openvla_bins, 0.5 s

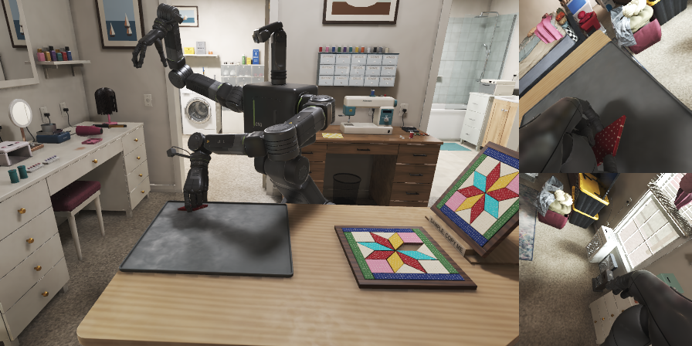R -438 -444 1295, -1 94 35, -67 25 -69, 96, tips 15 -12 123, 21 106 124, 4 106 125, -13 107 122, -28 104 102. L -222 121 1058, -2 94 35, 4 -35 94, 21, tips 17 -22 107, 17 -71 107, 6 -44 67, -10 -40 59, -21 -39 54. Base. Camera 514, 1 -94 -35

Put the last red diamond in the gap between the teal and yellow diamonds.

128 128 128 128 128 128 255 128 128 128 128 128 128 128 128 128 128 128 128 128 128 128 186 131 73 128 128 128 16 128 128 128 128 128 128 128 128 127 127 127 127 128 127 127 128 128 128
